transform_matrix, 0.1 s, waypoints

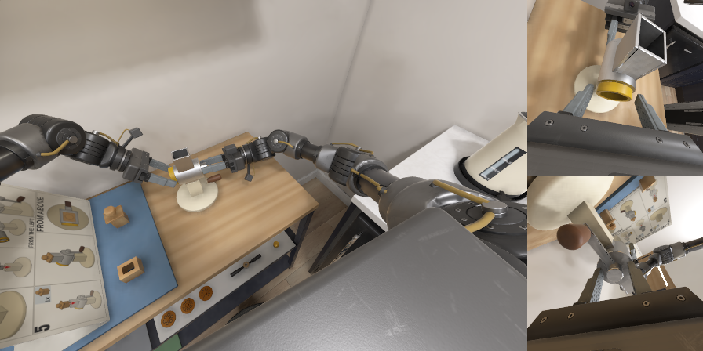R 604 -61 132, 6 100 1, -94 6 34, 44. L 608 47 136, -21 -70 -68, -96 3 26, 74. Base. Camera 119 -34 629, 57 -28 -77, -45 -90 0
right matrix: -0.335 -0.940 0.064 0.604 0.028 0.058 0.998 -0.061 -0.942 0.336 0.007 0.132; gripper: 0.044
left matrix: 0.158 -0.965 -0.209 0.608 -0.715 0.034 -0.698 0.047 0.681 0.260 -0.685 0.136; gripper: 0.074
base: 0.000 0.000 0.000

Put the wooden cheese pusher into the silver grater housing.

right matrix: -0.338 -0.939 0.065 0.603 0.027 0.059 0.998 -0.076 -0.941 0.339 0.005 0.132
left matrix: 0.151 -0.967 -0.203 0.610 -0.712 0.036 -0.701 0.057 0.686 0.251 -0.683 0.146
